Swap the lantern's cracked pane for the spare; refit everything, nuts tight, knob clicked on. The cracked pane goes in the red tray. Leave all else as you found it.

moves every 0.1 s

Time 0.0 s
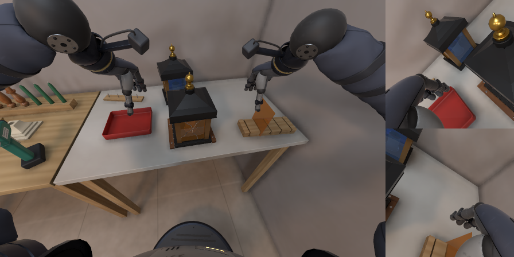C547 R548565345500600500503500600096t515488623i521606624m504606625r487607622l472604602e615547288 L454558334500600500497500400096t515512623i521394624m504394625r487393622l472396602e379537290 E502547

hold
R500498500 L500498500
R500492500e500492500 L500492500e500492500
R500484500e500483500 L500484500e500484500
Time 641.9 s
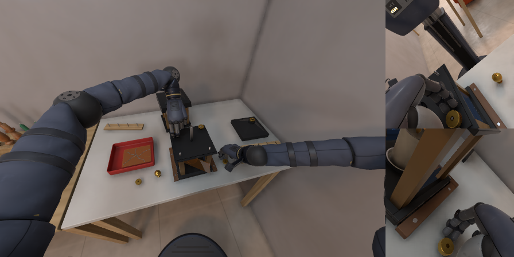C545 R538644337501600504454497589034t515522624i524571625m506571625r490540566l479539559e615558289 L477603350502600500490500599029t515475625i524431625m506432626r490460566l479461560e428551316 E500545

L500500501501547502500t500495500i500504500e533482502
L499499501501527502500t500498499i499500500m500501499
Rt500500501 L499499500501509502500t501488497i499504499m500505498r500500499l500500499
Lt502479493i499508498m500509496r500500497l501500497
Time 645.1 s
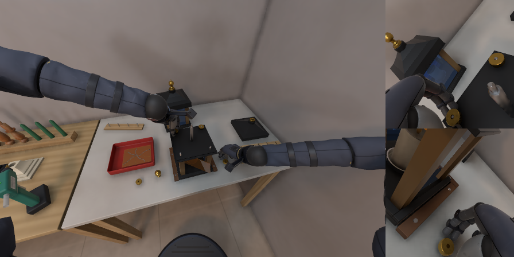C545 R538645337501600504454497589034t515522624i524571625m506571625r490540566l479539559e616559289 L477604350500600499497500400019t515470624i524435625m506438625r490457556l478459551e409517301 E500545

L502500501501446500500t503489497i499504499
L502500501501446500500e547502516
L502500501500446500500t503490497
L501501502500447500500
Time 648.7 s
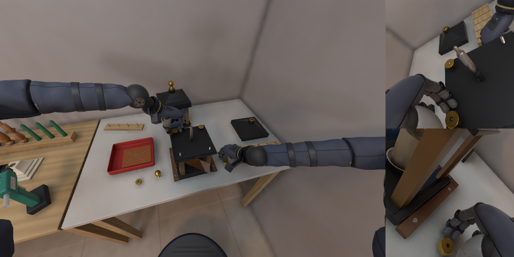C545 R538645337501600504454496589034t515522624i524571625m506571625r490540566l479539559e615559289 L478603350500600500413500452030t515476624i524431625m506431625r490460566l479461560e390537298 E500545

L499501501500538500500
L501500500500541500500
L501501500500546500500
L501501501501551500500
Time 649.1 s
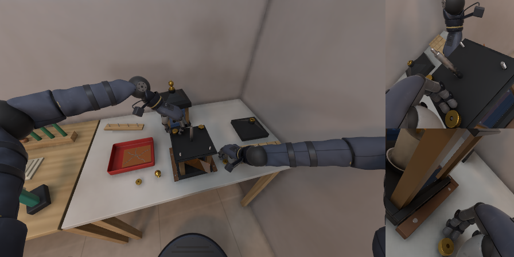C545 R538645337501600504454496589034t515522624i524571625m506571625r490540566l479539559e615559289 L477603350500600500400500509030t515476624i524431625m506431625r490460566l479461560e395549304 E500545

L500501501500554500500e542510524
L501500500500554501500
L501500500501554501500
L501500500501554501500t500496500i500503500m500503500e551497517
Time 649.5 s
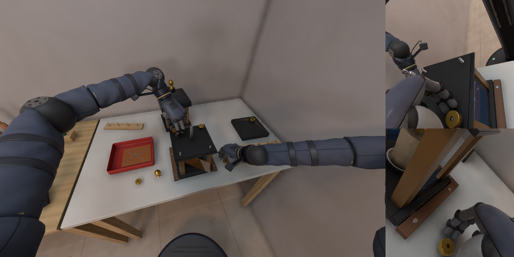C545 R538644337501600504454497589034t515522624i524571625m506571625r490540566l479539559e616558289 L477602350501600500429500570030t515476624i524431625m506431625r490460566l479461560e413552313 E500545

L500500501500553501500t500495500m500504500
L500499501501550502500t500495500i500504500m500504500
L500501500501532502500t499500500i500504500m500504500
Lt500494499i500501500m500501500
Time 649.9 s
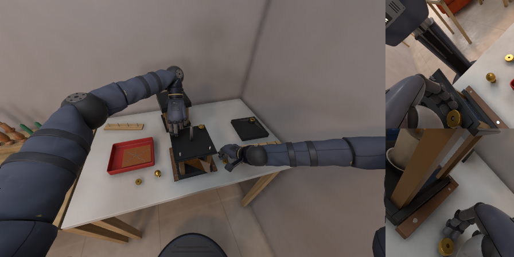C545 R537644337501600504454497589034t515522624i524571625m506571625r490540566l479539559e615558289 L477603350502600500497500600023t516473625i524435625m506435625r490460566l479461560e429552317 E500545

Rt500499501 L499500501500502502500t501478493i499507498m499508497r500500498l500499498
Lt504465485i498514495m499513493r500500497l501500497
Lt504464483i498515494m499514493l501499497
L500500499501496501500t504467486i498515495m500514494r500500497l501499497
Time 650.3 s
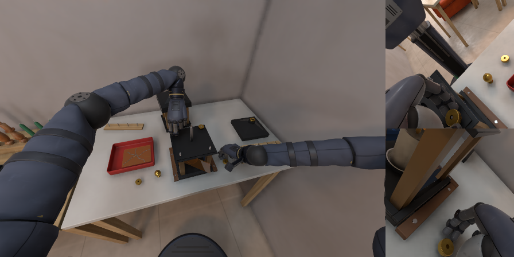C545 R538644337501600504454497589034t515522625i524571625m506571625r490540566l479539559e615558289 L477603350501600499499501600017t515469624i523437624m506438624r490460564l479461557e431552317 E500545

L500500499501478500500t504469486r500500497e481499497
L500500499501459500500t503471488i498513496m500512495l500500498
Rt500499500 L499500499500448500500t503476491i498509497m499509497r500500497l500500498e453502489
L500500499500446500500t502482494i498506498m499506498l500500498
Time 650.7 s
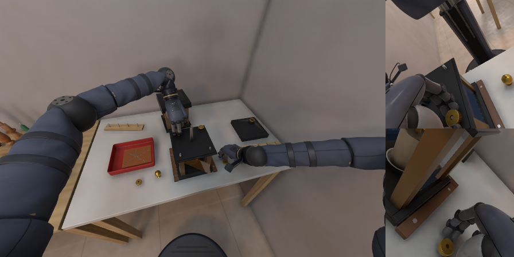C545 R538645337501600504454497589034t515522625i524571625m506571625r490540566l479539559e615559289 L477604350500600501451500587017t514469624i524437625m506437624r490460560l479460554e419553315 E500545

Re500502500 L500500499500446500500t502487496i499504499m500504499r500499497l500499498e448498481
L501500499500446499500t502490497i499503499m500503499l500499498
L501500500500445499500t502492498i500502499m500502499r500499498e454489475
Rt500499500 L500500500500446499500t503489497i499503499m500504498r500499499l500499499
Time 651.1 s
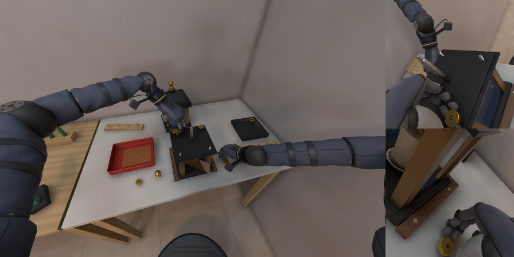C545 R538644337501600504454497589034t515522625i524571625m506571625r490540566l479539559e615558289 L477603350499600500404499527019t514470624i523436625m506437624r490459557l478459552e399550306 E500545

L501500500500451499500t503483495i499507498m500507497e470478478
Rt501499500 L501500500500456499500t504475491i498512497m500511496r499498499
L501500500501460499500t504470488i498514496m499513495e491466487
L501500499501464499500
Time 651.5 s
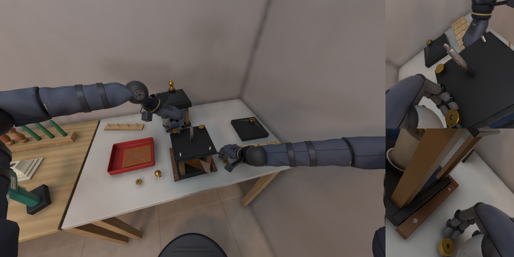C545 R538645337501600504454497589034t515522624i524571625m506571625r490540566l479539559e615558289 L477604350500600500407500462017t515469624i523437625m506438624r490457556l478458551e390540299 E500545

Rt501499500 L501500500500466500500t503473490i498512496m500511496
L501500500499467500500t503476491i498511496m500510496e505484499
L501501500500465500500t503480493i499508497m500508497e502504503
L501501500500463500500t503485496i499506498m500506498e504511507
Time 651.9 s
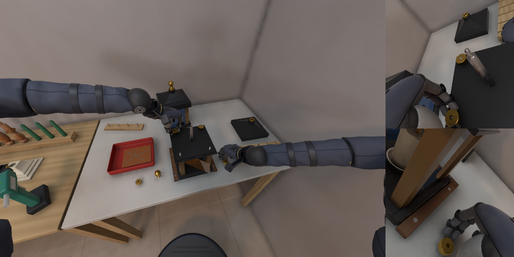C545 R538645337501600504454497589033t515522624i524571625m506571625r490540566l479539559e615558289 L477603350500600500431500427017t514469624i523437625m506437625r490457556l478458551e391533298 E500545

L500500501500459500500t503489497i500504499m501504499
L501501501500453501500t503491498i499504499
L501501501500448501500t502491498e537493521
L501501501500446500500
